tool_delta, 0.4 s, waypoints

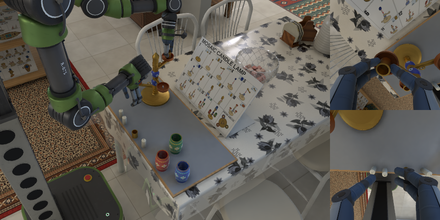R -118 976 1001, 0 100 0, 66 0 -75, 37, tips 0 -27 145, 12 27 146, -12 26 147. L 45 893 1244, 3 98 17, -18 17 -97, 18, tips 0 17 145, 12 -18 146, -12 -17 146. Base. Camera 1892, 2 72 69, 100 -3 0

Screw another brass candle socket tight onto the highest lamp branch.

R501500500500500500499t500500500i500501500m500500500 L499500500499521615485t500488495i500510497m500509497 B500500500
